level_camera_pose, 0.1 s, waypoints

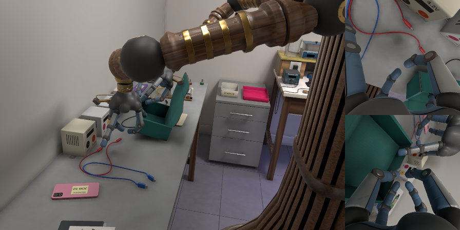R -101 514 1300, -59 61 -53, -78 -61 16, 29, tips 0 -24 179, 24 0 179, 0 24 179, -24 1 179. L -156 582 1088, 1 100 0, -90 1 44, 17, tips 0 19 163, 145 0 159, 0 -18 163, -146 0 157. Base. Camera 1465, 2 42 91, 100 -5 0
R475628575441561447422439516029t500500500i500500500m500500500r500500500 L461646522501600500410501544017t500500500i500500500m500500500r500500500 B500500500

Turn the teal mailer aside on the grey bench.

R473628579441557443425435513029 L460647525499600501412499548017i502500499m500500499
